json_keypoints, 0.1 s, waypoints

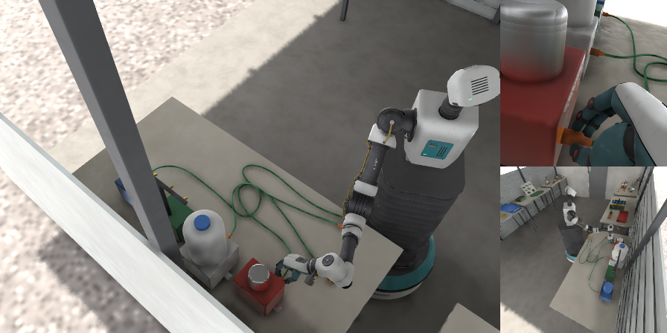R 602 -463 58, 33 -35 -88, -53 -83 13, 11, tips 15 33 123, 24 60 125, 6 59 126, -10 43 56, -22 42 51. Base. Camera 1210 -401 1608, -56 -15 -81, -24 97 -2
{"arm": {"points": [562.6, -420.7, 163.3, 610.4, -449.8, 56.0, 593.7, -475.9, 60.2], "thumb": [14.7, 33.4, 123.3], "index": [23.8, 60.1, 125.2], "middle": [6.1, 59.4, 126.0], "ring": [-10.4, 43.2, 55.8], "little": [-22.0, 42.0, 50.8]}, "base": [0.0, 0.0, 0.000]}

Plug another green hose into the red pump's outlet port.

{"arm": {"points": [557.5, -417.9, 172.6, 607.4, -442.9, 64.5, 585.8, -476.7, 69.9], "thumb": [14.6, 28.1, 123.5], "index": [23.4, 66.2, 125.1], "middle": [6.3, 66.6, 126.2], "ring": [-10.2, 42.8, 55.6], "little": [-21.3, 41.2, 50.8]}, "base": [0.1, 0.0, 0.001]}
